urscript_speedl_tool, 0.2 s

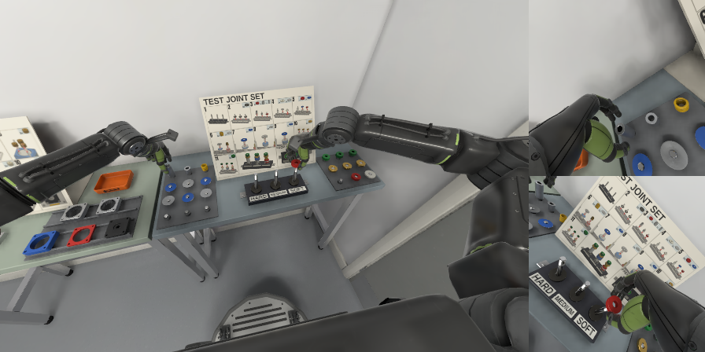R 109 410 427, 1 100 0, -44 0 90, 26, tips 15 27 124, 24 68 125, 6 68 125, -10 42 56, -22 41 51. L -362 459 465, 1 100 0, 32 0 -95, 47, tips 15 -16 124, 24 -78 126, 6 -78 126, -10 -40 66, -22 -39 60. Base. Head -10 48. Camera 1333, 0 75 67, 100 0 0

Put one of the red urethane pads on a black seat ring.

speedl(in_tool([-0.002, -0.001, 0.000, 0.00, 0.00, 0.00]), a=5) # right
rq_move(225) # right
set_thumb([0.000, 0.000, 0.000]) # right
set_index([0.000, 0.000, 0.000]) # right
set_middle([0.000, 0.000, 0.000]) # right
set_ring([0.000, 0.000, 0.000]) # right
set_little([0.000, 0.000, 0.000]) # right
speedl(in_tool([-0.004, -0.001, 0.069, 0.00, 0.00, 0.00]), a=5) # left
rq_move(129) # left
set_thumb([0.000, 0.000, 0.000]) # left
set_index([0.000, 0.000, 0.000]) # left
set_middle([0.000, 0.000, 0.000]) # left
set_ring([0.000, 0.000, 0.000]) # left
set_little([0.000, 0.000, 0.000]) # left
set_base([0.000, 0.000, 0.00])
set_head([0.00, 0.00])
